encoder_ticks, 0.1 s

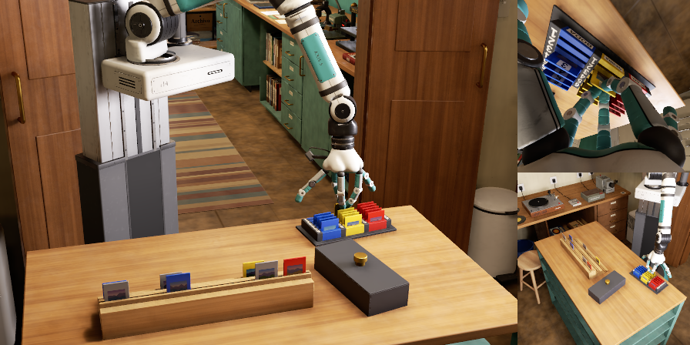R joints -23 58 94 -16 24 -11, 591 199 71, 12 -7 -99, 65 76 3, 148, tips 0 -119 127, 7 -2 145, 69 95 129, -6 9 147, -10 -3 147. Torso joints 860. Base. Camera 1633 -1193 858, -65 66 -38, 72 70 0
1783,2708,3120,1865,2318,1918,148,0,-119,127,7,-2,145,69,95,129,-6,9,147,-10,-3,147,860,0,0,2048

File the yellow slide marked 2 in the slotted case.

1783,2707,3121,1865,2317,1918,148,0,-119,127,10,-3,145,69,95,129,-8,11,147,-13,-4,147,860,0,0,2048
